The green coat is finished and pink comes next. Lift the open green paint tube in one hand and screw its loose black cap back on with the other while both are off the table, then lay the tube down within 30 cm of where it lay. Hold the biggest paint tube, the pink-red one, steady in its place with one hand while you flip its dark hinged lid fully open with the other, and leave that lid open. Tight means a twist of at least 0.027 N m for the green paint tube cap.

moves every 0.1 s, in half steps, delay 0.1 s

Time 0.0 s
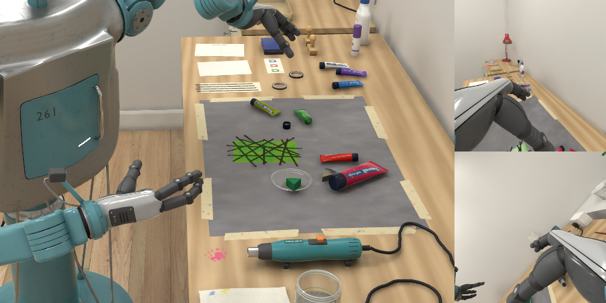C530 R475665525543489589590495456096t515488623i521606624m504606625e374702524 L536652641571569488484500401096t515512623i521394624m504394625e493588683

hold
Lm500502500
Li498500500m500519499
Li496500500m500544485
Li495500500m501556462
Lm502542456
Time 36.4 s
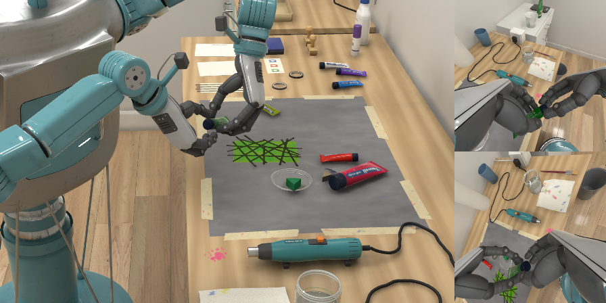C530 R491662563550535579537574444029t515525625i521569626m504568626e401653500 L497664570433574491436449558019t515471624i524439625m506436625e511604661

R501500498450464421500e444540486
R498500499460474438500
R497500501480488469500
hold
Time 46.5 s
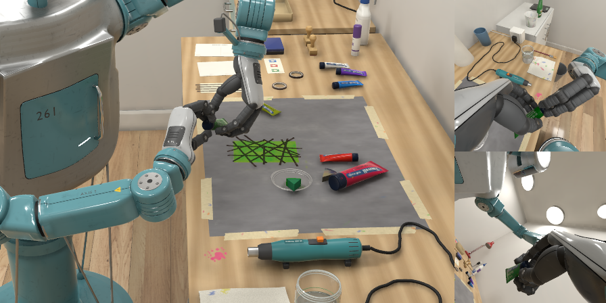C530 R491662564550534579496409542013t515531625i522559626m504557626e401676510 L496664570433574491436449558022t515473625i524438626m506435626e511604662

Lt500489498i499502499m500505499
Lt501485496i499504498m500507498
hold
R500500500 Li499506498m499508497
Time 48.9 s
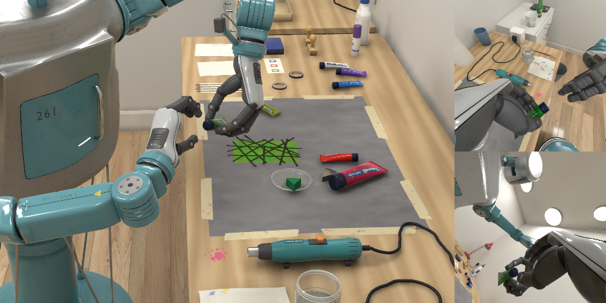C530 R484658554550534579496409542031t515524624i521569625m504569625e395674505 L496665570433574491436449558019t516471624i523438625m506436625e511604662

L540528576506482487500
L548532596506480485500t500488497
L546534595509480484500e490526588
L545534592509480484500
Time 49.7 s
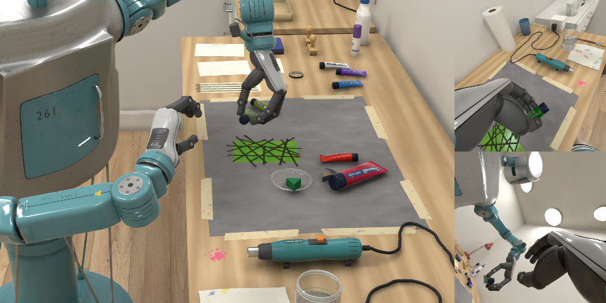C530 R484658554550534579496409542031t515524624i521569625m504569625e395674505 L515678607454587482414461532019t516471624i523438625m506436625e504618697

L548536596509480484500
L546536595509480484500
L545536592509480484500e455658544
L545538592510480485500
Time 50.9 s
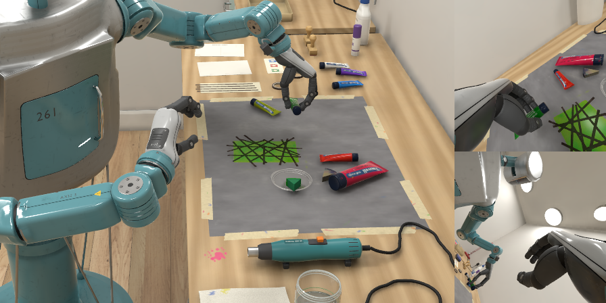C530 R484658554550534579496409542031t515524624i521569625m504569625e395674505 L545701666493598484402490484019t516471624i523438625m506437625e471675717

L543546586510482485500
L532552566508486488500
L520558541505490493500t499488497i499506498
L508554520
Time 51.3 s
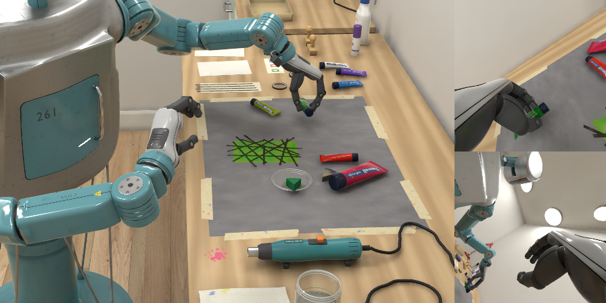C530 R484658554550534579496409542031t515524624i521569625m504569625e395674505 L551712680502599488403499474019t515471624i523438625m506437625e465679716

L503542507
L501524503501500498500
L500510500
L500502500
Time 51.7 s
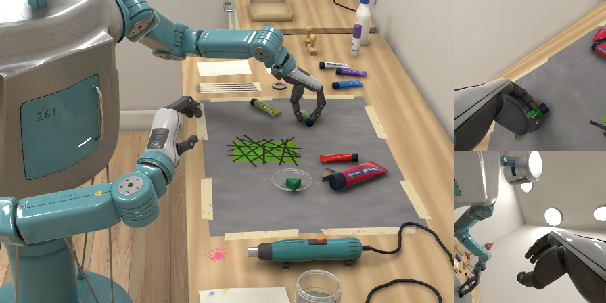C530 R484658554550534579496409542031t515524624i521569625m504569625e395674505 L552718681503599489404500474019t515471624i523439625m506437625e463681716

hold
Lt500491498i500504499m500505498
Lt500497500i500501500m500502500
Lt500501500i500499500m500499500
Lt500501500i500499500
Lt500502500i500498500m500498500
Lt500502500i500497500m500497500
Lt500505500i500493500m500493500
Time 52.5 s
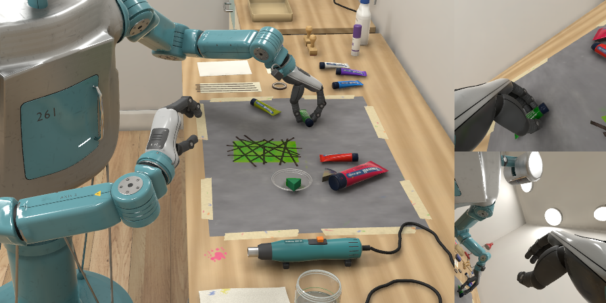C530 R484658554550534579496409542031t515524624i521569625m504569625e395674505 L552718681503599489404500474023t514474625i523437625m506435625e463681716

Lt500509500i500488500m500487500
Lm500486500
Lt501505500m500489500
Lm501493500
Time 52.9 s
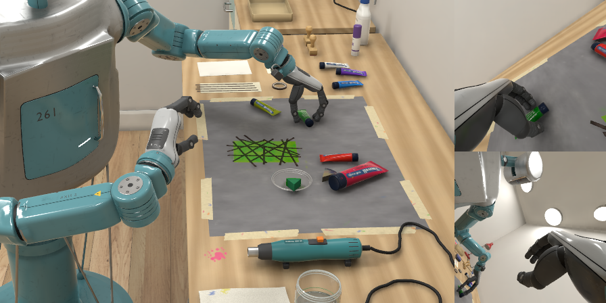C530 R484658554550534579496409542031t515524624i521569625m504569625e395674505 L552718681503599489404500474043t514482625i523426625m506423625e463681716

hold
L500498500m501499500
L500488500m500501500e501490506
L501474498m500504500
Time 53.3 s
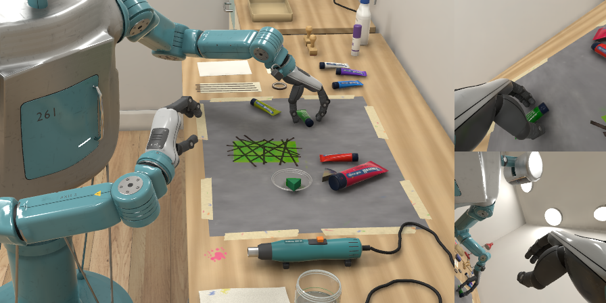C530 R484658554550534579496409542031t515524624i521569625m504569625e395674505 L552718681503599489404500473046t515483625i523425625m507418625e463681716

L503454485496506502500m500505500
L508444464491512506500
L514462427488522511500
L519490396484532513500
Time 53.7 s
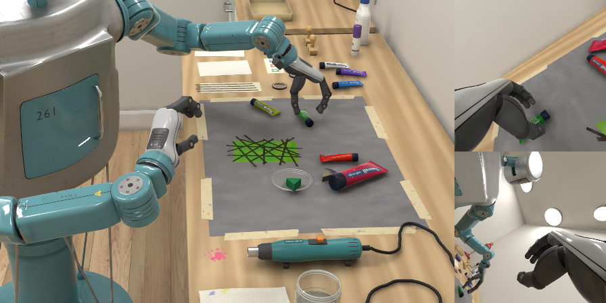C530 R484658554550534579496409542031t515524624i521569625m504569625e395674505 L553709676499599485402496479044t515483625i523424625m507423625e471677716

L523502379481536514500
L522496377482538512500e581458474
L521482376484540509500
R498500499 L517472380487542505500
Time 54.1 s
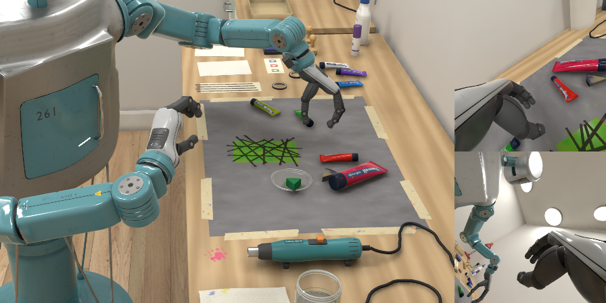C530 R484658554550534579496409542031t515524624i521569625m504569625e395674505 L557708651485596476401486507044t515483625i523424625m507424625e488668711

L515460394489540502500e568454457
L514456410490536500500e556484447
L516448414492536497500e548518431
L514436410493540495500e549526415
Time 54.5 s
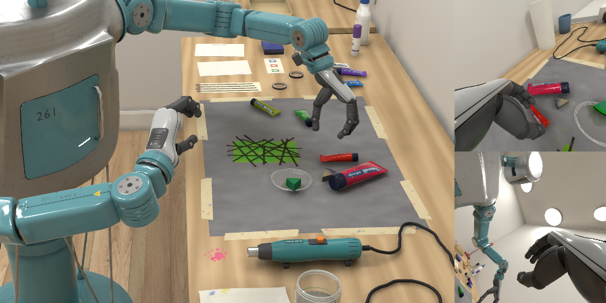C530 R484658554550534579496409542031t515524624i521569625m504569625e395674505 L560699630476594475408485535044t515483625i523424625m507424625e500664700

L514420410496542492500
L514404420498542489500
L514392434499542487500
L514382451500538486500
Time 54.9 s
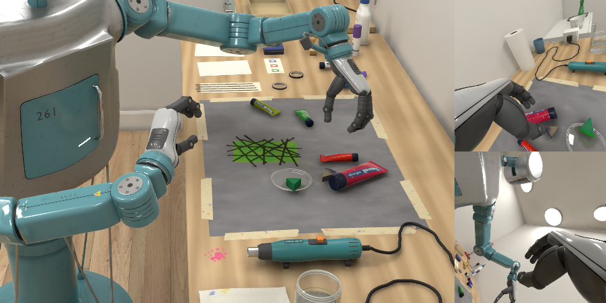C530 R484658554550534579496409542031t515524624i521569625m504569625e395674505 L564682612475595481422491562044t515483625i523424625m507424625e512663680

L514378466500534483500
L515374481501530481500
L513392492501524484500
L507440497501512491500
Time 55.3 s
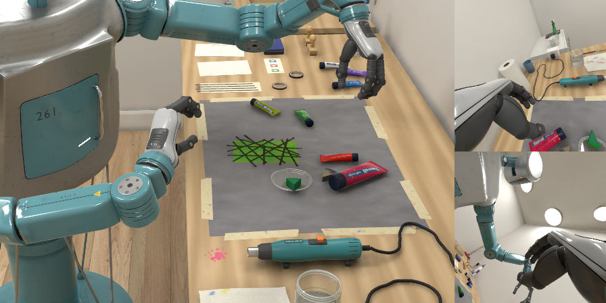C530 R484658554550534579496409542031t515524624i521569625m504569625e395674505 L567656606482598488438499579044t515483625i523424625m507424625e518650667

L500484500501504496500
L500500500
hold
Rt502501500i500503500
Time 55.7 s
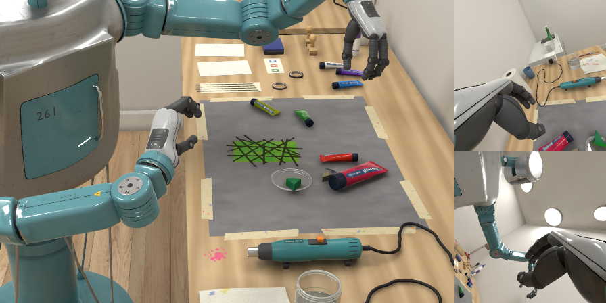C530 R484658554550534579496409542031t515524624i521569625m504569625e395674505 L567652606485598489441500581044t515483625i523424625m507424625e518649666

Rt523512499i501515501m500510502
Rt545531488i503546493m500530504
Rt549550472i504559482m500562493
Rt528560458i504552476m500571476
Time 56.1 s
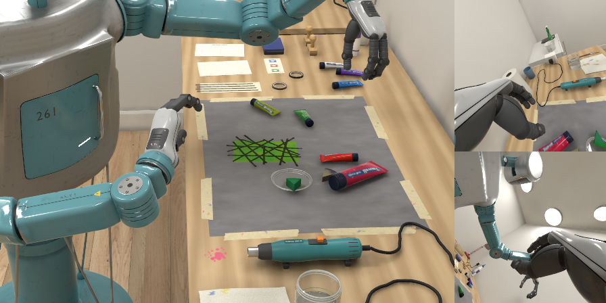C530 R484658554550534579496409542041t558550615i524610621m504601630e395674505 L567652606485598489441500581044t515483625i523424625m507424625e518649666

Rt497554459i503532478
Rt487533474i502515486
Rt494512490i501505495
Rt496500503i501497503m501484512
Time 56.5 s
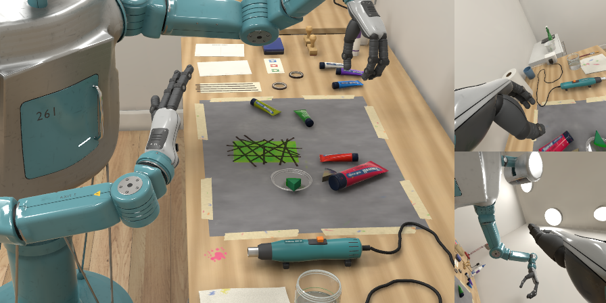C530 R484658554550534579496409542030t560601575i527641600m504651605e395674505 L567652606485598489441500581044t515483625i523424625m507424625e518649666

Rt493490512i502485513m501430520
Rt484484517i502476518m501395488
Rt473482514i502479514m501412450
Rt477488507m501457441
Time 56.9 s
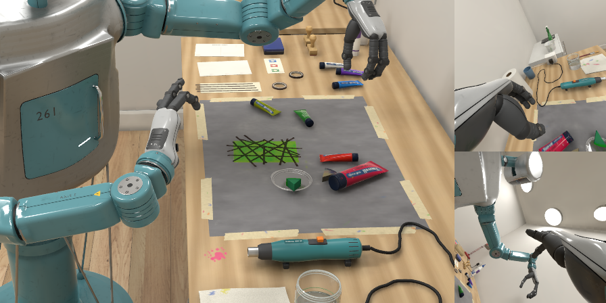C530 R484658554550534579496409542000t550585594i529620617m505548600e395674505 L567652606485598489441500581044t515483625i523424625m507424625e518649666

Rt484495502
Rt490495499i500497502
Rt496492496i499493503m500500496
R502498501t498489499
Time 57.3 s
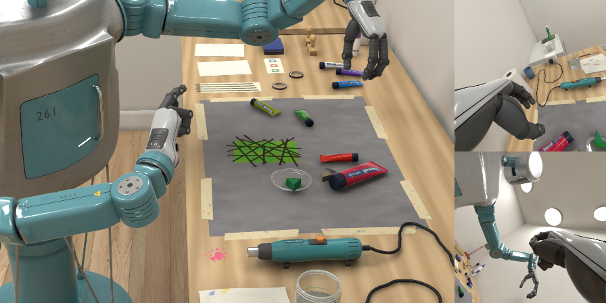C530 R484658554550534579496409542000t534584594i529614620m506540565e395674505 L567652606485598489441500581044t515483625i523424625m507424625e518649666

R506492502501502498500t499494501i500496502e502492497
R518476505505506493500e509488497
R530458509511510488500e517484500
R543442515513514485500e527480504
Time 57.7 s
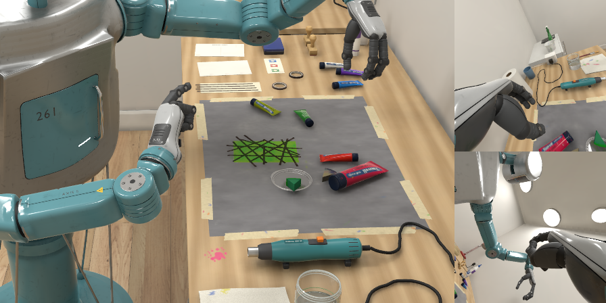C530 R488653555555529579493408539000t533578595i529610622m506540564e397672505 L567652606485598489441500581044t515483625i523424625m507424625e518649666

R555426519514520483500e533474506
R567420522516526484500e540468506
R576420524516532487500e543462508
R584426527515536493500e545456512
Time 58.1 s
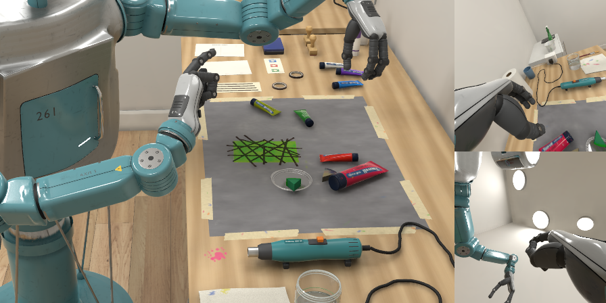C530 R502636559570514570489405530000t533578595i529610622m506540564e405665506 L567652606485598489441500581044t515483625i523424625m507424625e518649666

R588436532509536501500e547450516
R587456539500536510500e548446519
R586480545489536519500e547442520
R576504552479534527500e543440522
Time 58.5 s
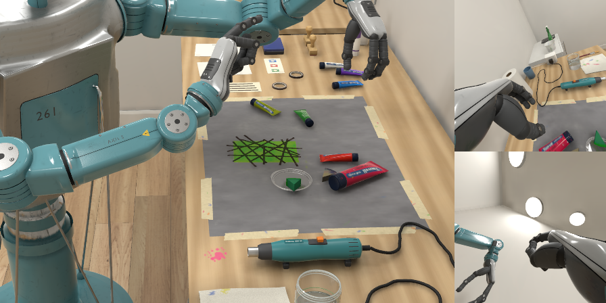C530 R521627567584518550502405531000t533578595i529610622m506540564e415653511 L567652606485598489441500581044t515483625i523424625m507424625e518649666

R562526558470528533500e539440527
R547546562463520535500e536440530
R528560561458514536500e533442530
R512568557454508539500e526448530
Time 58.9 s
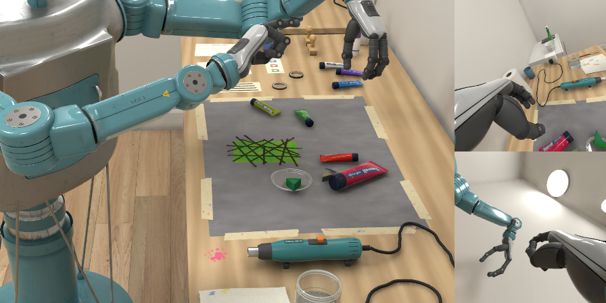C530 R531636579583549528530419551000t533578595i529610622m506540564e423640517 L567652606485598489441500581044t515483625i523424625m507424625e518649666

R496568548455502537500e521452529
R484562540460496533500e516454526
R481556531466494528500e514462522
R481544524472494522500e511468520
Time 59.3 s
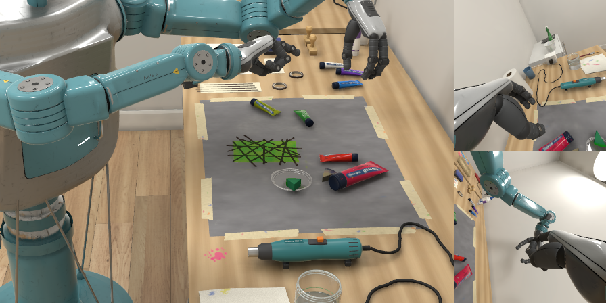C530 R528651587568572511545447572000t533578595i529610622m506540564e427631522 L567652606485598489441500581044t515483625i523424625m507424625e518649666

R484528516480494515500e507478515
R489514509489496509500e504488508
hold
R501502498499500502500
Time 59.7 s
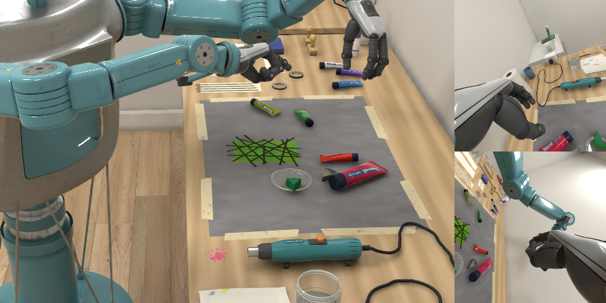C530 R526655588562578505546458578000t533578595i529610622m506540564e428628524 L567652606485598489441500581044t515483625i523424625m507424625e518649666

R500498500
hold
R500502500 L502502501
R501510498e503530495 L503512499
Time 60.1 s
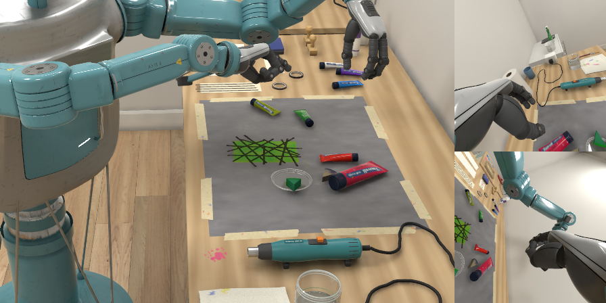C530 R526655589562578505546458578000t533578595i529610622m506540564e428628524 L568652606485598489441500581044t515483625i523424625m507424625e518649666

R501522498e508556491 L501522498e503526495
R502536497502500501500e512574489 L502536497502500501500e508542491
R504544498e514580487 L502546497e510552492
R501554498e515586489 L501554498e509560497
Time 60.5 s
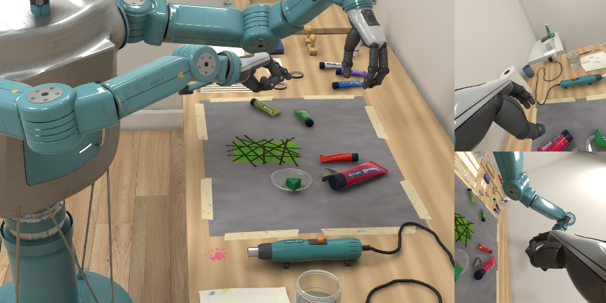C530 R526662588562578505546458578000t533578595i529610622m506540564e430642522 L568659606484598489441499581044t515483625i523424625m507424625e520657665

R500552500e512578489 L500552500e509558501
R500546500e512568489 L500546500e509552501
R500542500e514562490 L500542500e510548500
R500538500e514558490 L500540500e511548498
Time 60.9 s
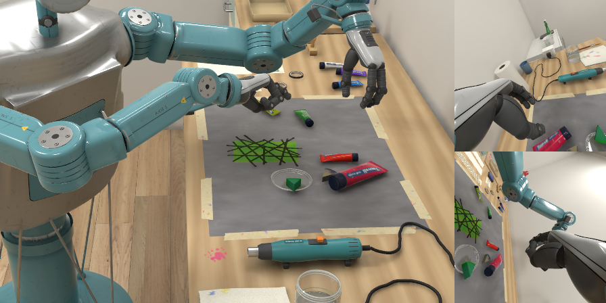C530 R526673588562578505546458578000t533578595i529610622m506540564e433658520 L568669606484598489441499581044t515483625i523424625m507424625e521669666

R500540500e514560490 L500542500e511548498
R502542501e516562491 L500542500e510548500
R502544501e516562491 L500544500501500503500e510548500
R500542500e516562491 L502542501e510548500
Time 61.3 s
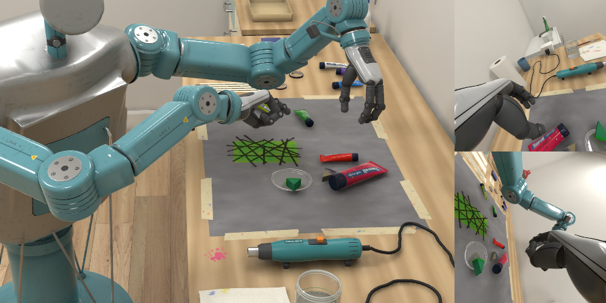C530 R526682588562578505546458578000t533578595i529610622m506540564e436671518 L568679606484598490441499581044t515483625i523424625m507424625e524679666

R500540500e516560491 L500540500500500500500e510548500
R499538502e516558491 L500538500e510548500
R499540502e516562494 L500540500e510548502
R499540502e516564494 L499540502e510548502
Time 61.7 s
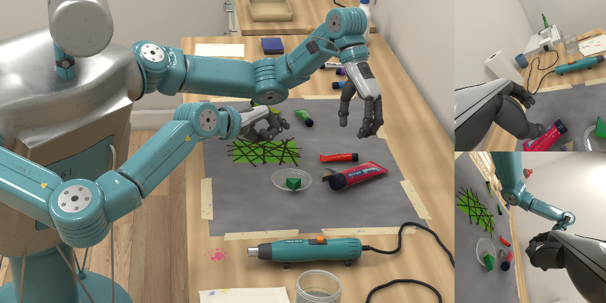C530 R526690588562578505546458578000t533578595i529610622m506540564e439684516 L568687606484598490441499581044t515483625i523424625m507424625e526689666

R500540500e518564495 L499538502e510548502
R497534501e519560496 L497532501e512544501
R497522501e518550498 L499522502498500499500e512534501
R498508503498500499500e512532504 L498508503
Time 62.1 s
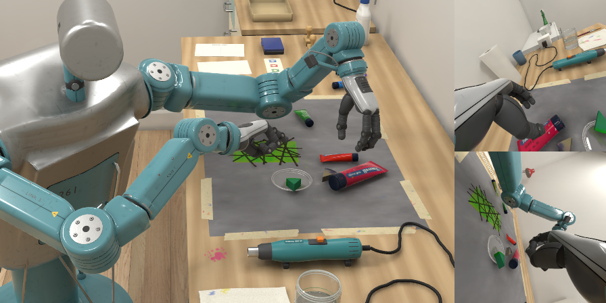C530 R526697588562578505547458578000t533578595i529610622m506540564e443696515 L568694606484598489441499581044t515483625i523424625m507424625e528698666

hold
L499498502
hold
hold
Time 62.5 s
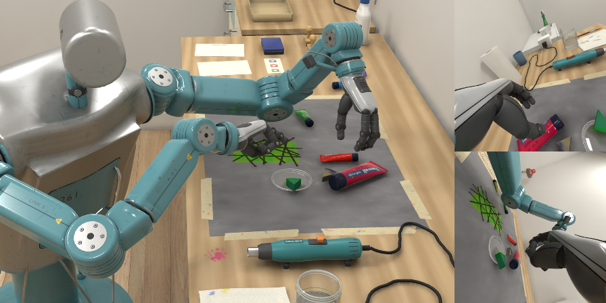C530 R526697589562578505546458578000t533578595i529610622m506540564e444698516 L568694606485598489441500581044t515483625i523424625m507424625e528699667

hold
Le497490515
Le493474534
R500500500 Le491466540
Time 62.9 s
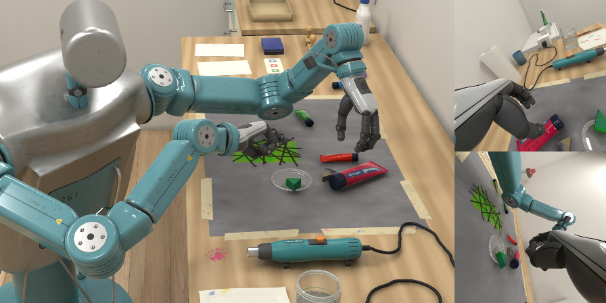C530 R526697589562578505546458578000t533578595i529610622m506540564e443698516 L568694606485598489441500581044t515483625i523424625m507424625e528696670

Le491466538
Le492466533
L500500500e491466530
Le491466528
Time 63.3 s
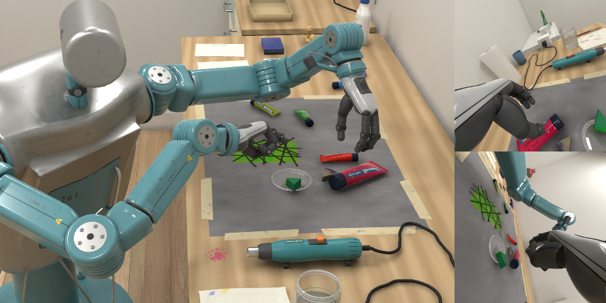C530 R526697588562578505546458578000t533578595i529610622m506540564e443698516 L568694606485598489441500581044t515483625i523424625m507424625e526689677

hold
hold
hold
hold
R519514504e503486502 L498528499500498500500
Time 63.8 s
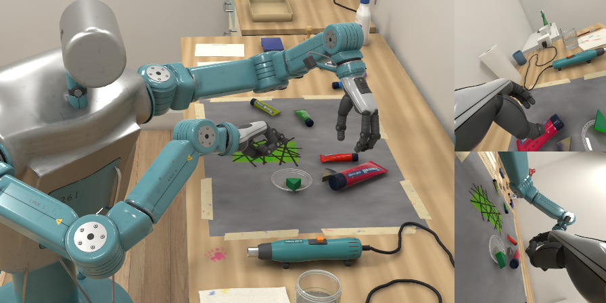C530 R526697589562578505546458578000t533578595i529610622m506540564e444698516 L568694606484598489441500581044t515483625i523424625m507424625e525686679

R539528510e510472507 L497554501
R550536513e514464512 L497566501500496500500
R548536511e516464516 L496564499
R548534511e515464520 L493558495
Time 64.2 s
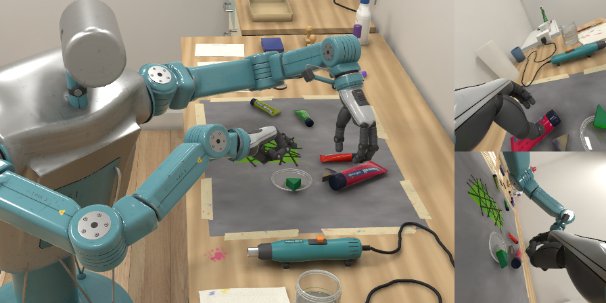C530 R534703591562578505546459578000t533578595i529610622m506540564e446691519 L567704606485598489439500580044t515483625i523424625m507424625e522688684

R548534511e516466526 L493552495
R545530509e516472530 L493544495
R539526507e513488531 L495536497
R531522507501500498500e511500530 L497520498
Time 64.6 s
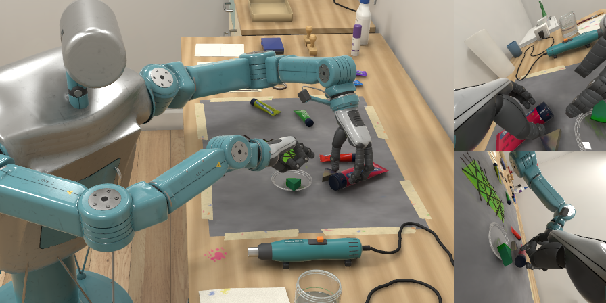C530 R543709593562578505546458578000t533578595i529610622m506540564e449685525 L566715605485598489439500580044t515483625i523424625m507424625e520688687

R525518505
R515510503
hold
hold
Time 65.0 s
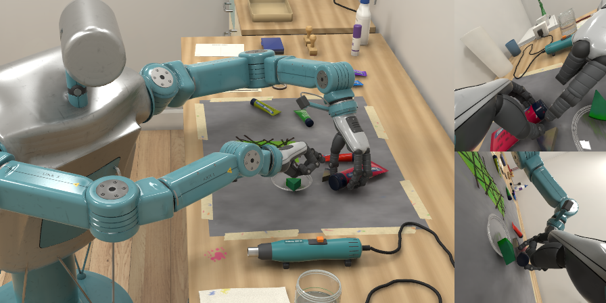C530 R548713594563578505546458578000t533578595i529610622m506540564e451686529 L565716605485598489439500580044t515483625i523424625m507424625e519688687

hold
Lt500494499i500505500m500504500
hold
Lt500495500m500504500
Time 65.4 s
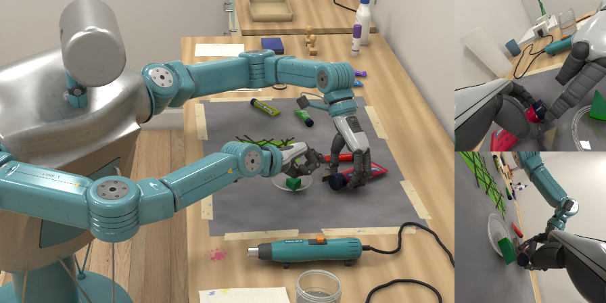C530 R548713594563578505546458578000t533578595i529610622m506540564e451686528 L565716605485598489439500580037t515479624i523428625m507426625e519688687

Lt500497500i500505500m500504500
Lt500502500i501500500m500504500
Li500499500m500504500
Lt500494499i500502500m499501500
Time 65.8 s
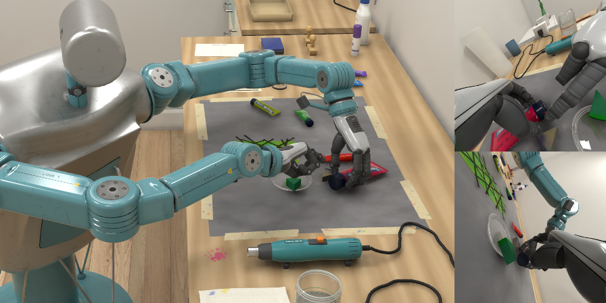C530 R548713594563578505546458578000t533578595i529610622m506540564e451686528 L565716605485598489439500580036t515480624i524429625m507430625e519688687

Lt501485498i499506499m499503499
Lt502480496i499509498m499505498
Lt501483496m500507497
Li499510498m500508497
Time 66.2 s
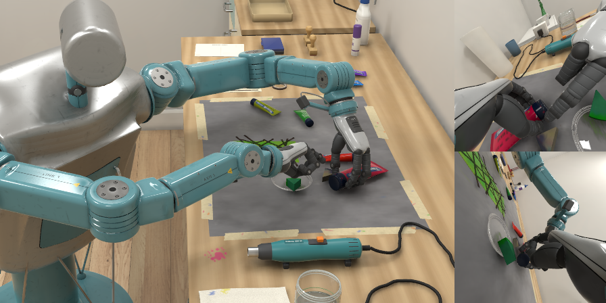C530 R548713594563578505546458578000t533578595i529610622m506540564e451686528 L565716605485598489439500580032t515476624i524430625m506429625e519688687

Lt501484496
hold
hold
R507516497
R513534495
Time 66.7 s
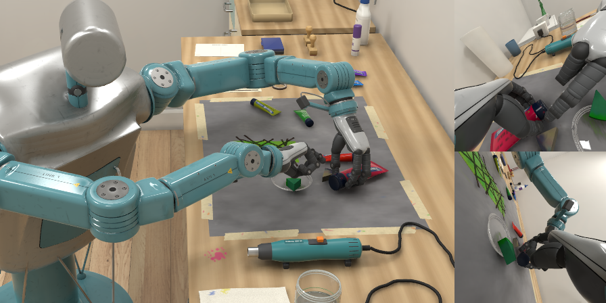C530 R548713594563578505546458578000t533578595i529610622m506540564e451687529 L565716605485598489439500580032t515477624i524430626m506430625e519688687

R515542493
R513538495
R513526495
R512514494
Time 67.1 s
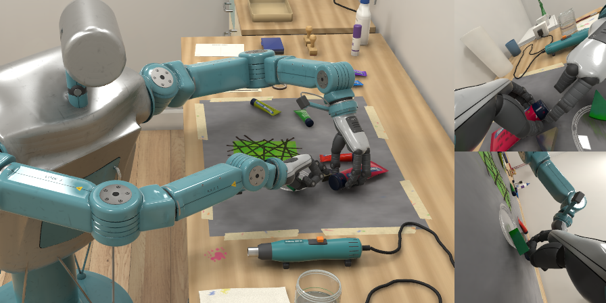C530 R551721593563578505546458578000t533578595i529610622m506540564e451691532 L565716605485598489439500580032t515477624i524430626m506430625e519688687

R510504490
R508500488
R505500489i499500500
R502500490
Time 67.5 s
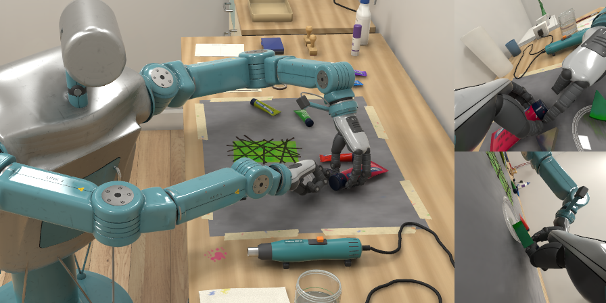C530 R553722591563578505546458578000t533578595i531611621m506540564e451691532 L566716605485598488439500579032t515476624i524430626m506429625e519688687

R498500492i497499500
R497500491 L499500502500500500500
R497500491i496497501
R497500491i496496502
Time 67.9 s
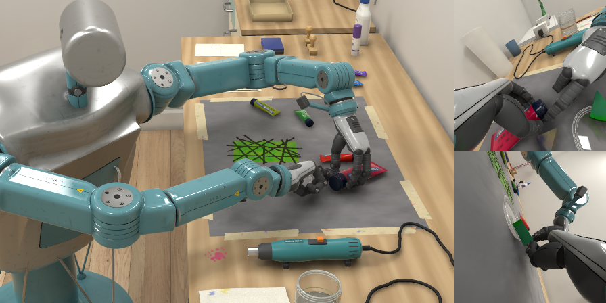C530 R552722590563578505546458578000t533578595i531613620m506540564e451691531 L565716605485598488439500579032t517476624i524429626m506430625e519688687

R495500489i496495502 Lt498484496m500508498
R494498488i496494502
R495498487
R496500485i497494502
